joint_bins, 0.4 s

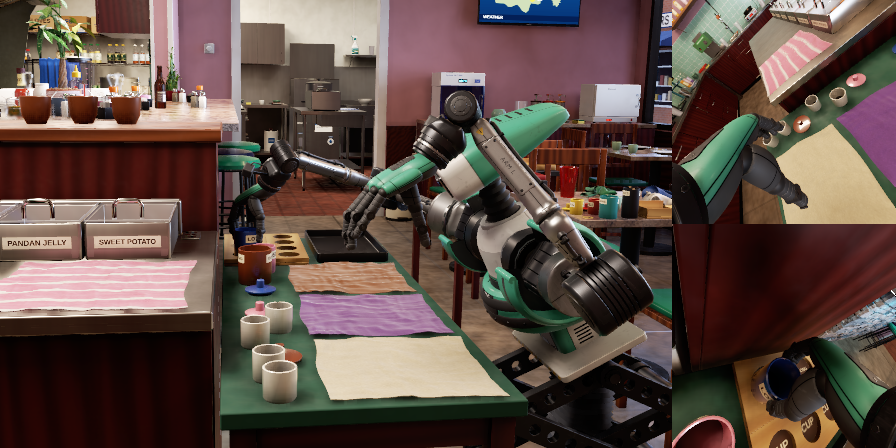R joints 136 55 -89 89 65 -98 75, 677 -341 64, 0 2 -100, 70 -72 -1, 56, tips 15 10 125, 23 81 125, 6 80 126, -10 43 56, -22 41 51. L joints 150 81 -69 111 95 -105 30, 480 357 195, 1 0 -100, -100 0 -1, 96, tips 15 12 123, 21 -106 124, 4 -106 125, -13 -107 122, -28 -104 102. Torso joints 28. Base. Camera 718 1493 432, -13 -97 -18, -99 13 2

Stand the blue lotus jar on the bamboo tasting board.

128 128 128 128 128 128 128 153 127 109 130 129 140 130 128 138 130 128 128 128 128 128 128 128 128 128 128 128 128 128 255 128 128 128 128 128 128 128 128 128 128 128 128 128 128 128 128 128 128 128
